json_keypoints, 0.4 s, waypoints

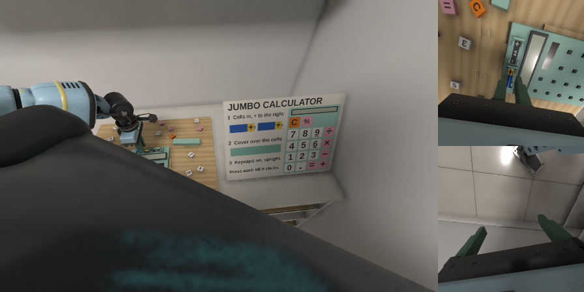R 40 -338 445, 1 0 -100, 62 79 1, 110. L 350 504 859, 1 -1 -100, -85 -53 0, 17. Base. Head 26 52. Camera 96 33 1424, 55 27 -79, 44 -90 0
{"right": {"points": [39.7, -337.7, 564.9, 0.2, -388.6, 444.5, 80.7, -286.5, 445.2]}, "left": {"points": [349.7, 505.0, 978.8, 334.9, 494.7, 858.7, 366.1, 514.1, 858.8]}, "base": [0.0, 0.0, 0.000], "head": [0.453, 0.909]}

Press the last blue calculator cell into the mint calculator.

{"right": {"points": [39.5, -337.7, 564.7, -0.1, -388.6, 444.4, 80.4, -286.5, 445.0]}, "left": {"points": [335.4, 346.8, 983.8, 312.4, 337.6, 863.8, 359.7, 352.9, 863.8]}, "base": [0.0, 0.1, 0.000], "head": [0.450, 0.907]}
